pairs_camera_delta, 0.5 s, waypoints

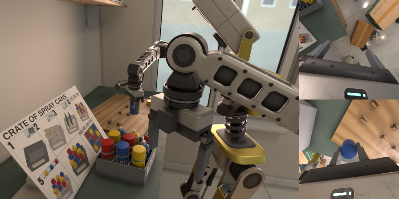R -79 53 1017, -5 92 39, -49 -36 79, 43. L 49 116 402, -6 92 38, 68 32 -66, 110. Base. Camera 566, 6 -92 -38

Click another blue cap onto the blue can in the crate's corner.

R: position x=-30 y=+23 z=-136 rotation rx=-0.3 ry=-0.1 rz=+0.2 grip=-12 | L: position x=+0 y=+0 z=+0 rotation rx=+0.1 ry=+0.0 rz=+0.0 | base forward=+0 left=+0 turn_left=+0.0
